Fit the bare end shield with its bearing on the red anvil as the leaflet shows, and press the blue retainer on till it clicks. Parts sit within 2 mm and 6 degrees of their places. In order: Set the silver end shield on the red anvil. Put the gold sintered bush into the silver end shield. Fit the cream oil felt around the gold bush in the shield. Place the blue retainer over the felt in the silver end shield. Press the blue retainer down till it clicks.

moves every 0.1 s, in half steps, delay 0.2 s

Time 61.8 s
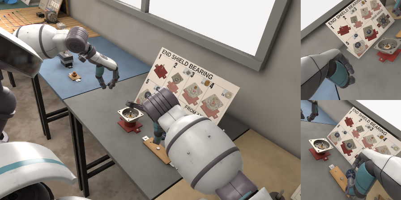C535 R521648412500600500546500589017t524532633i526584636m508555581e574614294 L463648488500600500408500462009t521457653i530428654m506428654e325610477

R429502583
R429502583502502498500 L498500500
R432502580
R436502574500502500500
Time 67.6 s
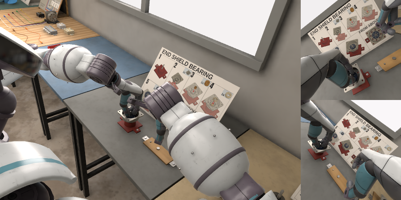C535 R527643404500600501546499589029t524524633i524592636m508554593e573611283 L493652446501600500424500435009t521457653i530428654m506428654e375620487

L500516500i500499501
Li500498501m500499501
L498516500
Lt500499499i500497501
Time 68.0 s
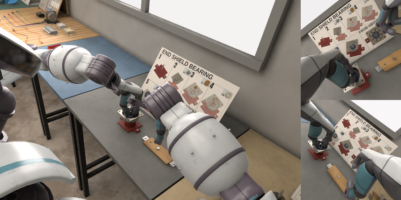C535 R527643404500600501546499589029t524524633i524592636m508554593e573611283 L493652446502600500424501435009t521457654i530429654m506428654e374621487

Lm499498501
L500514500t500500499i500495501m499497501
L500496500t500504500i500491501m499493501
L498476502t500509500i501486501m500488501e508478503
L497450506t500511500i500486500m500487500e503464506
L489438513500502502500t500511500m501490499
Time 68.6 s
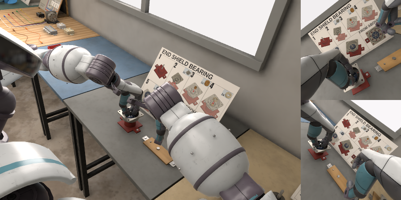C535 R527643404500600501546499589029t524524633i524592636m508554593e573611283 L493651446501600500424501435016t521459653i530423655m505423655e375619487

L472454537500508502500t500511500i500493499m500491499
L458478562500516500500t500511501i500492500m500491500
L446492579500520500500t500511500i500490500m500490500
L441494583500520500500t500511500i500489500m500490500e385484484
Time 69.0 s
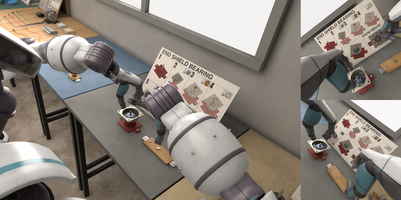C535 R527643404500600501546499589029t524524633i524592636m508554593e573611283 L489641451500600500421500438043t521473653i530410654m506410654e365614487

L441496583500520500500t500509500i500492500m500492500e383482480
L442496581498520500500i500495500
L446496577498518500500
L453496570500516500500
